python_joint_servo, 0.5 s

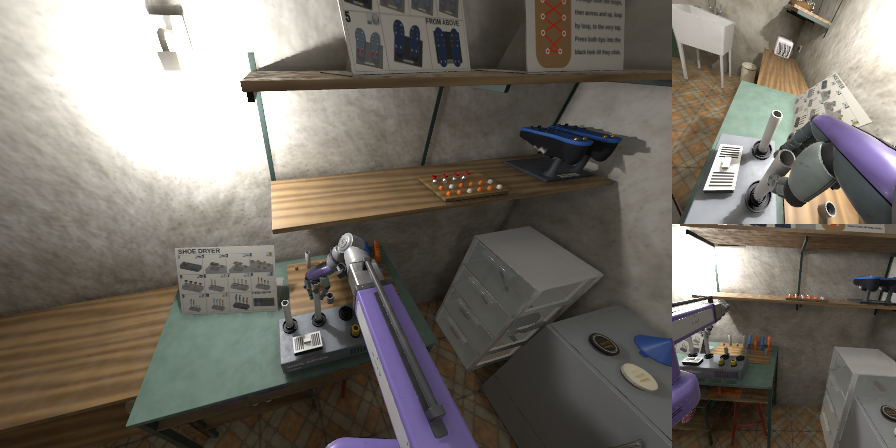R joints -15 91 61 39 -89 -61, 519 259 249, -28 2 -96, 15 99 -2, 18, tips 16 28 122, 24 61 122, 7 61 123, -7 28 64, -17 30 56. Torso joints 708. Base. Camera 43 175 922, 80 2 -60, 3 -100 0
arm.servo_j([-0.263, 1.592, 0.061, 0.681, -1.556, -1.062])
arm.gripper.move(0.018)
arm.move_thumb(0.016, 0.028, 0.122)
arm.move_index(0.024, 0.061, 0.122)
arm.move_middle(0.007, 0.061, 0.123)
arm.move_ring(-0.007, 0.028, 0.064)
arm.move_little(-0.017, 0.030, 0.056)
torso.move(0.708)
base.move(0.000, 0.000, 0.000)

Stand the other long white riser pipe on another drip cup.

arm.servo_j([-0.262, 1.571, 0.063, 0.681, -1.541, -1.076])
arm.gripper.move(0.003)
arm.move_thumb(0.016, 0.040, 0.118)
arm.move_index(0.023, 0.056, 0.121)
arm.move_middle(0.006, 0.055, 0.121)
arm.move_ring(-0.008, 0.029, 0.063)
arm.move_little(-0.016, 0.031, 0.057)
